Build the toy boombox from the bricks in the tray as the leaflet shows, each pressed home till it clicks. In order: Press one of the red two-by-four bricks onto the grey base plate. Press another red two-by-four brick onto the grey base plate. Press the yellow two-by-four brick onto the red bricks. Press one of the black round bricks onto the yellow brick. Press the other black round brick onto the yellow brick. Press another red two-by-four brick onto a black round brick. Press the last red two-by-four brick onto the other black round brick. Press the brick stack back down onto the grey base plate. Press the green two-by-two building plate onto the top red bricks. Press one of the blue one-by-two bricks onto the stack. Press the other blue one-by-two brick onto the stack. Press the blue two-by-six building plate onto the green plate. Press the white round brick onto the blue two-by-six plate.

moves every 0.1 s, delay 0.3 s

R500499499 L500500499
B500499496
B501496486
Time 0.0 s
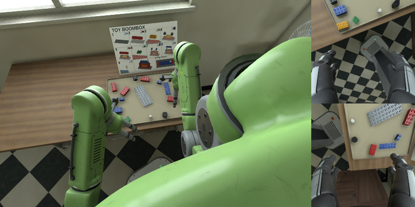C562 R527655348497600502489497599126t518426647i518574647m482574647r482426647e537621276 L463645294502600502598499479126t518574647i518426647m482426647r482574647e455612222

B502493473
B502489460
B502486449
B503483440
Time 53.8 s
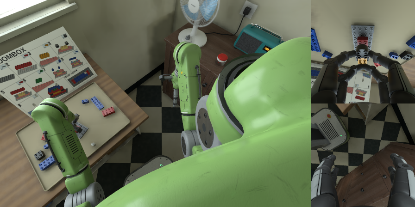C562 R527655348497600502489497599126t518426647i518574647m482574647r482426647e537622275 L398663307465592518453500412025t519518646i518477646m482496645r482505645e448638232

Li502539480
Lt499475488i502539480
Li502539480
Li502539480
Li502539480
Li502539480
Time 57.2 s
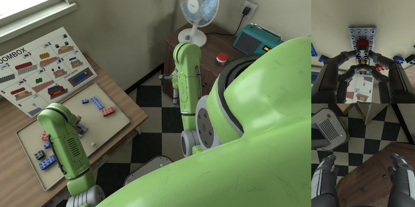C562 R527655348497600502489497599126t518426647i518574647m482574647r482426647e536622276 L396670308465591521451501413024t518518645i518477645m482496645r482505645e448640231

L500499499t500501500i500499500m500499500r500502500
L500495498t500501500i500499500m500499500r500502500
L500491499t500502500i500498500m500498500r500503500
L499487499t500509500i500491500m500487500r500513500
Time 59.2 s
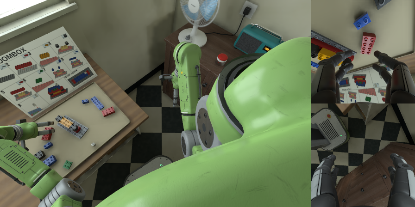C562 R527655348497600502489497599126t518426647i518574647m482574647r482426647e537622275 L367669303496591542401500488051t519533647i518466646m482467647r482533647e431635234

hold
hold
hold
hold
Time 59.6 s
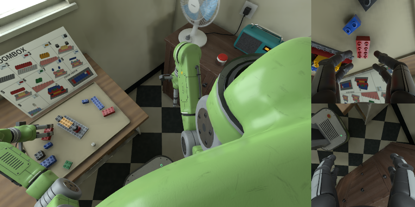C562 R527655348497600502489497599126t518426647i518574647m482574647r482426647e537622275 L365672302499590543400501495051t519533647i518466646m482467647r482533647e428635235

L500504500t500495500i500505500m500505500r500495500
L501507501500500501500
L501507500t500494500i500505500m500505500r500495500
L501506500t500494500i500505500m500505500r500495500
L501505500t500494500i500505500m500505500r500495500
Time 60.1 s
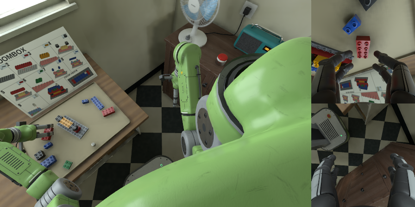C562 R527655348497600502489498599126t518426647i518574647m482574647r482426647e537622275 L365673303498590543400500495048t519532647i518467646m482468647r482532647e428635235

Lt500494500i500505500m500505500r500495500
L501500499t500494500i500505500m500505500r500495500
L501500499t500494500i500505500m500505500r500495500
Lt500500499i500499500m500505500r500495500
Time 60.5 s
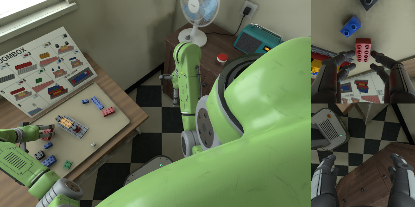C562 R527655348497600502489497599126t518426647i518574647m482574647r482426647e537622275 L365676303498590543400500495036t519525647i518473646m482474647r482526647e429636235

Lm500505500r500495500
Lm500505500r500495500
Li500501500m500505500r500495500
Li500501500m500505500r500495500
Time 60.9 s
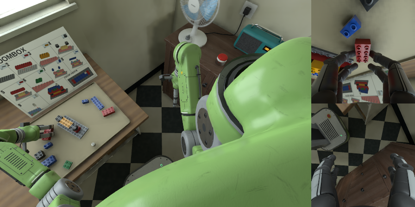C562 R527655348497600502489497599126t518426647i518574647m482574647r482426647e537622275 L365676303497590543400499495029t519520647i518476647m482480647r482520647e429636234

Lm500506500r500495500
Lm500506500r500495500
Lm500506500r500494500
Lt500501501m500506500r500494500
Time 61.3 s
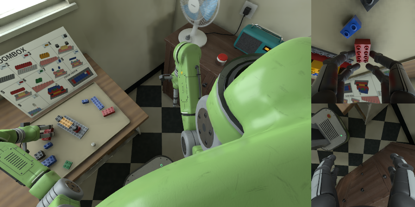C562 R527655348497600502489498599126t518426647i518574647m482574647r482426647e537622275 L365676303498590543400500495030t519521646i518475647m482485647r482515647e429636234

Lm500503499r500497499
Lt500489497i500516495m500514493r500486493
Lt500478491i500531487m500528483r500473483
Lt500472486i500539480m500535475r500465475
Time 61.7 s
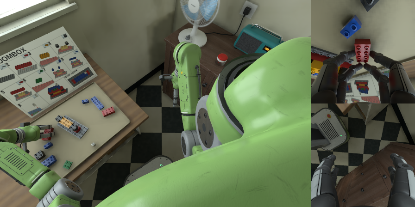C562 R527655348497600502489497599126t518426647i518574647m482574647r482426647e537622275 L365676303498590543400500495031t519522646i518475647m482493647r482508647e429636234

Lr500466476
L500498499i500537481
L501493499t500474488
L502488500500499500500i500538481
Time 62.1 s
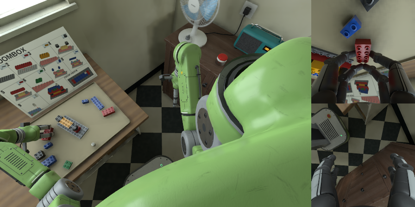C562 R527655348497600502489497599126t518426647i518574647m482574647r482426647e537622275 L365676303498590543400500495025t519519646i518478646m482496646r482505645e429636234

L505483504500493500500
L507480507500485500500
L509482509500480500500
L511486509500477500500
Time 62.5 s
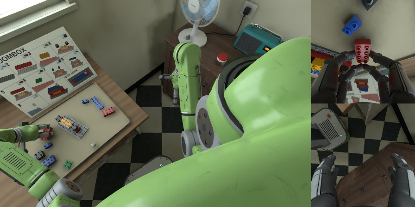C562 R527655348497600502489497599126t518426647i518574647m482574647r482426647e537622275 L365674303497590543400500495025t519519646i518478646m482496645r482505645e429635235

L512487510500476500500
L512489511500476500500
L512490511500476500500
L513491511500476500500
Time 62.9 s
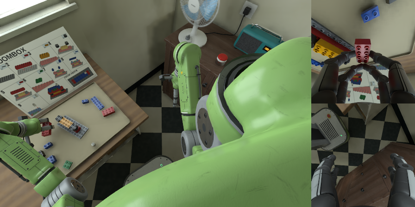C562 R527655348497600502489498599126t518426647i518574647m482574647r482426647e537622275 L368666307485590540406499467025t519519646i518478646m482496645r482505645e433636235

L514492511501476500500
L514494511501476500500
L513498511500477500500
L512502509500480499500
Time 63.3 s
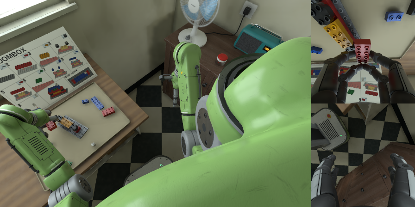C562 R527655348497600502489498599126t518426647i518574647m482574647r482426647e537622275 L372662311473590533421499438025t519519646i518478646m482496645r482505645e437636238

L508505505500488499500
L503505501500496500500
L500503499
hold
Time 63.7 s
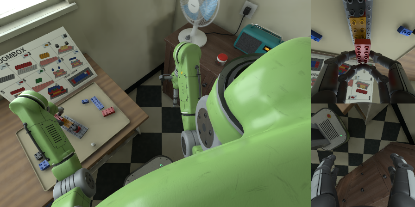C562 R527655348497600502489497599126t518426647i518574647m482574647r482426647e537622275 L378661316463590521451500413025t519519646i518478646m482496645r482505645e439635243

hold
hold
hold
hold
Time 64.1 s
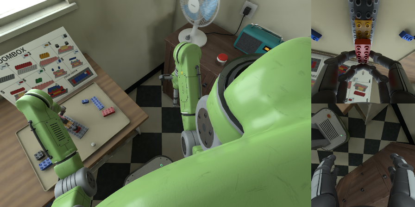C562 R527655348497600502489497599126t518426647i518574647m482574647r482426647e537622275 L379663317462590520454500411025t519519646i518478646m482496645r482505645e439635243

hold
L501500499
L501501499
L501502499
L501502499
hold
L500501499
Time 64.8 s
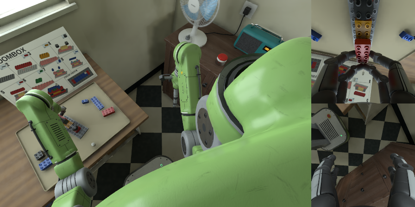C562 R527655348497600502489498599126t518426647i518574647m482574647r482426647e537622275 L379663317462590520454500411025t519519646i518478646m482496645r482505645e440635243

L500502499
hold
hold
hold
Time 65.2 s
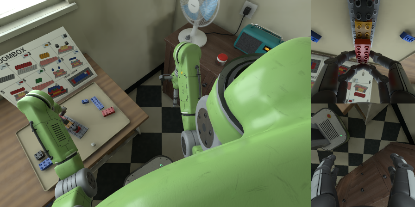C562 R527655348497600502489498599126t518426647i518574647m482574647r482426647e537622275 L379664317462590520454500411025t519519646i518478646m482496645r482505645e440636242

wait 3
L501501499
hold
hold
L500505499
L500510499
L501513499
L501516499
L500520499
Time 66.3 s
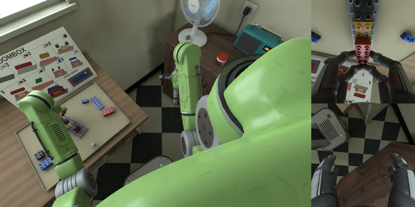C562 R527655348497600502489497599126t518426647i518574647m482574647r482426647e537622276 L379665317462590520454500411025t519519646i518478646m482496645r482505645e440636242

L500520499
L500520499
hold
hold
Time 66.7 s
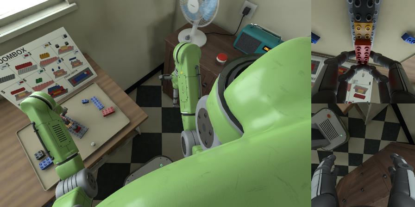C562 R527655348497600502489497599126t518426647i518574647m482574647r482426647e536622276 L378666318461590520454500411024t519519646i518478645m482496645r482505645e439636243

L500512498t500479492i500528489m500526484r500473484
L500505498t500493498i500510498m500510496r500490496
L500502499t500501500i500500501m500499500r500501500
L501500499t500501500i500499500
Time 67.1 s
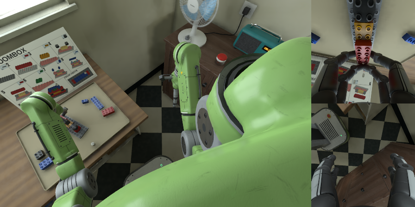C562 R527655348497600502489497599126t518426647i518574647m482574647r482426647e536622277 L378666318461590521454500411024t519520646i518479644m482496645r482505645e439636243

L501496498t500501500i500499500m500499500r500501500
L501491498t500501500i500499500m500498500r500502500
L503485500t500505500i500495500m500493500r500507500
L507482502500502500500t500512500i500487500m500482500r500518500
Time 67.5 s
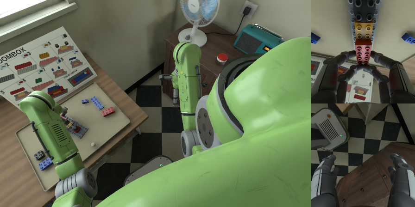C562 R527655348497600502489498599126t518426647i518574647m482574647r482426647e537622275 L379666317462591520454500411028t519522646i518477646m482494646r482507646e440636242

L515485504500511500500t500513500i500486501m500476501r500523501
L522491506500520500500t500507500i500491501
L524495507500525500500t500501500i500498501m500489500r500510500
L524497507500526500500t500498500i500502500
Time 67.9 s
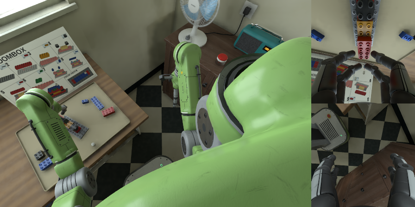C562 R527655348497600502489498599126t518426647i518574647m482574647r482426647e537621275 L380662317462590520453500412036t519525646i518474646m482490646r482512646e440635243

L525499507500526500500i500504500
L525500507500526499500m500499500
L525501506500526499500
L525501506500526499500
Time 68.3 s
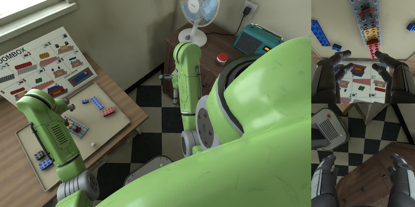C562 R527655348497600502489498599126t518426647i518574647m482574647r482426647e537622275 L391658321471590531425499433054t519534646i518464647m482468647r482532647e442636240

L525502506500526500500
L525502506500526500500
L525503505500526499500
L524503505500526499500
